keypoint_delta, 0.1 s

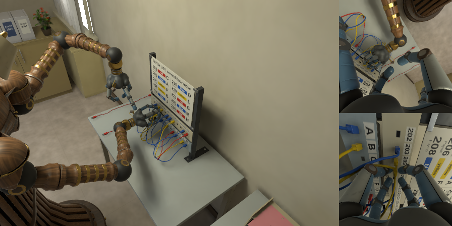R -70 1065 1246, 85 -6 53, 30 -76 -58, 30, tips 0 -26 180, 24 0 179, 0 24 179, -26 0 179. L -277 851 1111, 0 100 0, -74 -1 -68, 21, tips 0 21 162, 146 0 157, 0 -20 162, -146 0 158. Base. Camera 2049, 1 65 76, 100 -2 0

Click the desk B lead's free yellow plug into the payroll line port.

R492499494498507504503495495t500496500i504500500m500504500r496500500 L500500500497500497503500503t500500500i500500500m500500500r500500500 B500500500
